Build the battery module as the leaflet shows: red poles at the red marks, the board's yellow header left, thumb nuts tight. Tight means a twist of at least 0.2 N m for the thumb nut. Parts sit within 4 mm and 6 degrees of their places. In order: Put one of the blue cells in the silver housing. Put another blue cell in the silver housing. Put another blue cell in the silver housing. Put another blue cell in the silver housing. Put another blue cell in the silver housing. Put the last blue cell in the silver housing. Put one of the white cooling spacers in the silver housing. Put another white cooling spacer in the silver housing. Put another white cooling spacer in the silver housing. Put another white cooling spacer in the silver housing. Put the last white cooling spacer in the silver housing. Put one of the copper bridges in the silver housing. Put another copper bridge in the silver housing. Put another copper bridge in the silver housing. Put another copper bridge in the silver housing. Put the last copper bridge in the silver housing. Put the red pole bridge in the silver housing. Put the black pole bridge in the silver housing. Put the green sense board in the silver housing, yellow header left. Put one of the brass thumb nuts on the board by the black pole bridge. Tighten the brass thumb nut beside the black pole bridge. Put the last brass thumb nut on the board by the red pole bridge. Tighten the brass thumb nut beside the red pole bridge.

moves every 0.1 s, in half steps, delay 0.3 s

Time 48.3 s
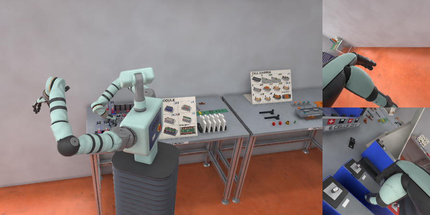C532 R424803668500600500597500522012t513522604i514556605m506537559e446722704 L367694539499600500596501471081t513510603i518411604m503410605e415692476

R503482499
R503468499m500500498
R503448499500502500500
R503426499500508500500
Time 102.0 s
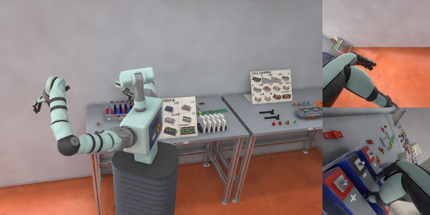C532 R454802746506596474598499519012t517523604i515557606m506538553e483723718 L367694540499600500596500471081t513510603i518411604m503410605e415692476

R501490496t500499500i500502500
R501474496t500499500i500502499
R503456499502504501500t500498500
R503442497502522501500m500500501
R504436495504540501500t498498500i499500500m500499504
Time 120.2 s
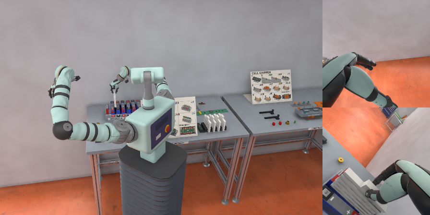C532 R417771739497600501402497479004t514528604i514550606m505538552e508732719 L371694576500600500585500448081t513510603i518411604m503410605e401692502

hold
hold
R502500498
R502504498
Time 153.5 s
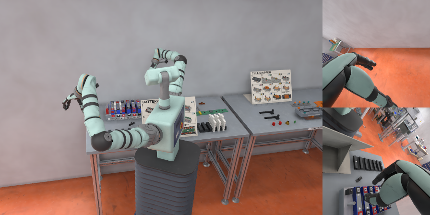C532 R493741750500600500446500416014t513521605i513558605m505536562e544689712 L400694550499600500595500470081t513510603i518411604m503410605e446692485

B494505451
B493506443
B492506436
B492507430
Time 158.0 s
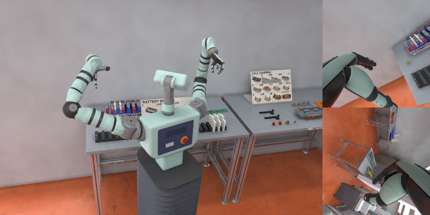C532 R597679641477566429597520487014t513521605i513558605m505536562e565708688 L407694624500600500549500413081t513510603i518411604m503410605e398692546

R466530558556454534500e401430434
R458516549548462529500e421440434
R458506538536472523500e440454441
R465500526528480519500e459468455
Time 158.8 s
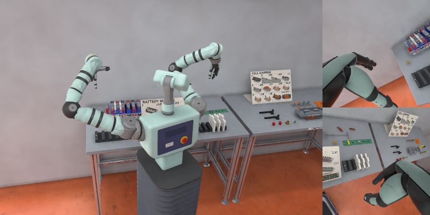C532 R589694663471593478563536569014t513521605i513558605m505536562e530683666 L407694624500600500549500413081t513510603i518411604m503410605e398692546

R504498498
hold
hold
hold
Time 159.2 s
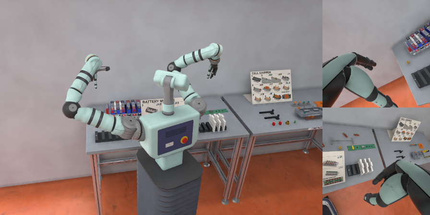C532 R588694663470593480562535570014t513521605i513558605m505536562e530683666 L407694624500600500549500413081t513510603i518411604m503410605e398692546

R504500500
hold
hold
R504498498
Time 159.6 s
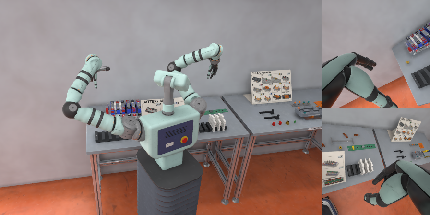C532 R588694663470593480562535570014t513521605i513558605m505536562e530683666 L407694624500600500549501413081t513510603i518411604m503410605e398692546

hold
hold
R507502501497494499500
R517512510488482498500
R531528521478468501500
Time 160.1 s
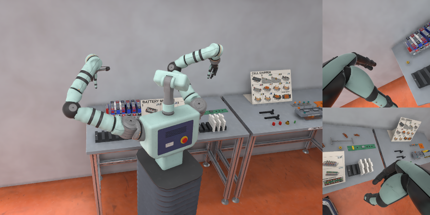C532 R589694663470593480562535570014t513521605i513558605m505536562e530683666 L407694624500600500549501413081t513510603i518411604m503410605e398692546

R546548535469450503500e537518534
R560568544464430507500e548528545
R572590550463414514500e557528545
R578612553467402523500e564536546
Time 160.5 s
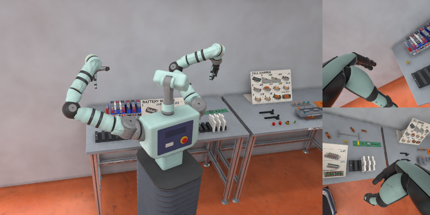C532 R595700667477588458543548577014t513521605i513558605m505536562e535685670 L407694624500600501549501413081t513510603i518411604m503410605e398692546

R576634554476392535500e573544547
R570654555487388545500e579546542
R555666552502388554500e579550536
R538672551517392558500e577550527
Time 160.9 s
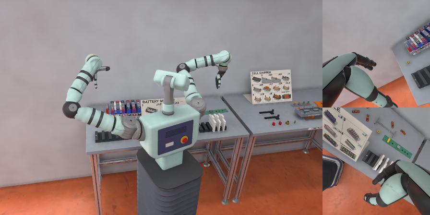C532 R612725678505571430475568568014t513521605i513558605m505536562e550692680 L408694624500600500549501413081t513510603i518411604m503410605e398692546

R516664552530402559500e576544519
R497648554542412556500e567540513
R483624551548426551500e557532506
R475598548549442542500e552528504
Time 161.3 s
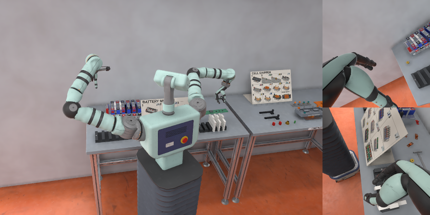C532 R621763691522584450410537523014t513521605i513558605m505536562e568703686 L408694624500600500549501413081t513510603i518411604m503410605e398692546

R475570543545458533500e538524501
R479544533536470523500e530514500
R487524521523482514500
R494506507511494506500
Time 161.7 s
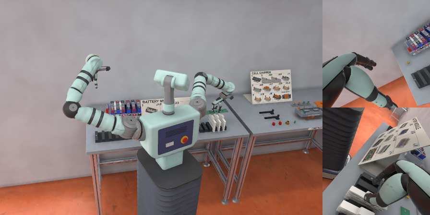C532 R616787704506599489401504485014t513521605i513558605m505536562e580709687 L408694624500600500549501413081t513510603i518411604m503410605e398692546

hold
R499496498502500499500
hold
hold
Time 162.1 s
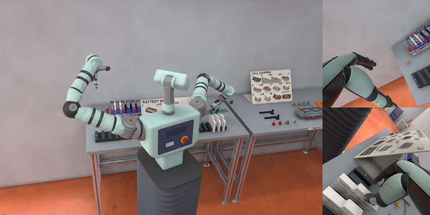C532 R614790707500600499403500477014t513521605i513558605m505536562e582710686 L408694624500600500549500413081t513510603i518411604m503410605e398691545

hold
hold
R499496498
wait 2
R498506494
R497518493e491524504
R498524494e486536508
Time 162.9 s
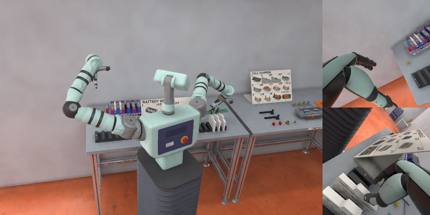C532 R614790707500600500403500477014t513521605i513558605m505536562e582710687 L408694624500600500549501413081t513510603i518411604m503410605e398691545

R499524498e483540507
R499522498503500501500e490538507
R501520497e497528503
Re496516502
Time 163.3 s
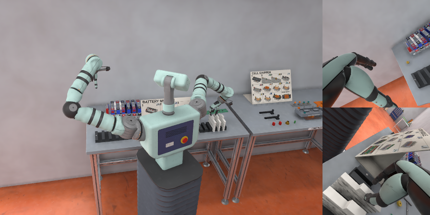C532 R614795706500600500403500477014t513521605i513558605m505536562e580716688 L408694624500600500549501413081t513510603i518411604m503410605e398691546

R501500497
hold
hold
Rt500503500i500499500
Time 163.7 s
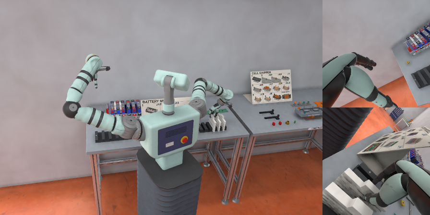C532 R614798707500600500403500477014t513521605i513558605m505536562e579721689 L408694624500600500549501413081t513510603i518411604m503410605e398692546

Rt500505500i500496500
Rt500505500
Rt500505500i500496500
Rt500505500i500496500
Rt500505500i500496500
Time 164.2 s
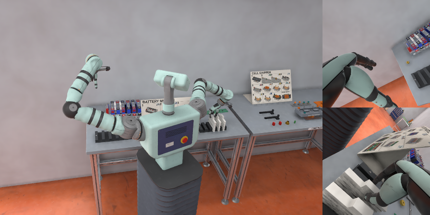C532 R614799707500600501403500477010t513524605i513556605m505536562e579721689 L408694624500600500549500413081t513510603i518411604m503410605e398692546

Rt500505500i500496500
Rt500503499i500497499
Rt501508497i501492497m500500498
Rt501512495i502488495m500500497
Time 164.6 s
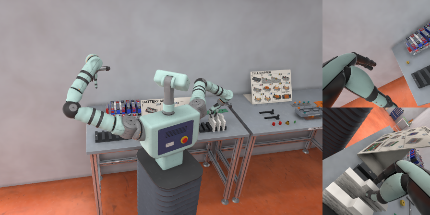C532 R614799707500600501403500477004t513528605i513553605m505536562e579721689 L408694624500600500549501413081t513510603i518411604m503410605e398692546

Rt501513495i502488496
Rt501514495i502488496m500500497
Rm500500497
Rt501513496
Rm500500497
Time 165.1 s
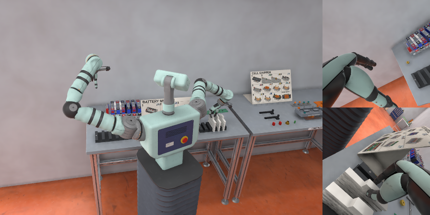C532 R614799707500600501403500477002t513529604i513551605m506536559e579721689 L408694624500600500549500413081t513510603i518411604m503410605e398692546

R500494496
R501482497
R499468498m500500498e487492501
R499454498500498500500
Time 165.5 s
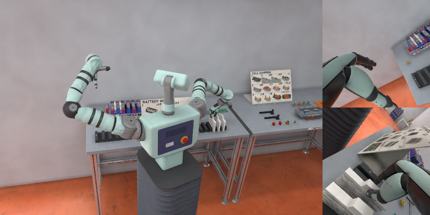C532 R614798706500600501403500477002t513529604i513551605m506537556e579720689 L408694624500600500549501413081t513510603i518411604m503410605e398692546

R499442498500494500500
R499426498500478500500m500501499
R499418498500458500500
R499418498498448501500
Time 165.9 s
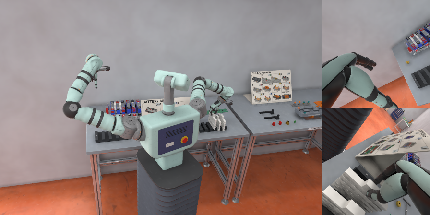C532 R614789707500600501403500475002t513530604i513552605m506537554e577715688 L408694624500600500549500413081t513510603i518411604m503410605e398692546

R501422497498444501500
R501426497500442500500
R499432498499440498500
R499436498497440499500
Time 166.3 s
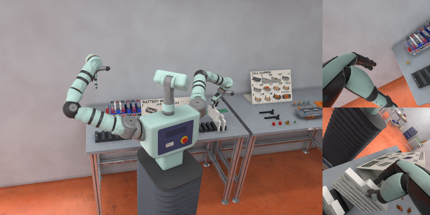C532 R614772707499600501419500442003t513530604i513552605m506538553e577700685 L408694624500600500549500413081t513510603i518411604m503410605e398692546

R499436498498440501500e476470489
R499438498500442500500e469472489
R499440498499442498500e465474489
R499440498499442498500e460476489
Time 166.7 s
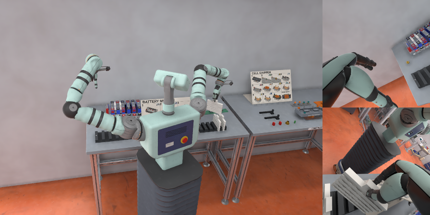C532 R614758707499600500452500412003t513530604i513552605m506538553e574691681 L408694624500600500549500413081t513510603i518411604m503410605e398692546

R498438501500442500500
R497438503498442501500
R497438508499442498500e465472480
R495436513499442498500e460480483
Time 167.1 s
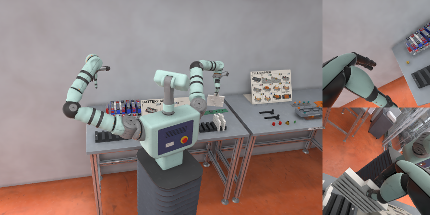C532 R613745707500600500496500400003t513530604i513552605m506538553e566683678 L408694624500600500549500413081t513510603i518411604m503410605e398692546

R492436521500442500500e470478480
R488438533500446500500
R485442541500450500500e485492491
R487454541500460500500e484508503
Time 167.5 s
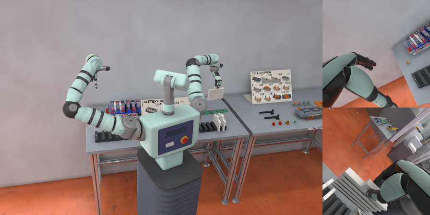C532 R612731711500600500540500408003t513530604i513552605m506538553e559677673 L408694624500600500549500413081t513510603i518411604m503410605e398692546

R488468538500472500500
R493484523502486499500
R500494504502496499500
hold
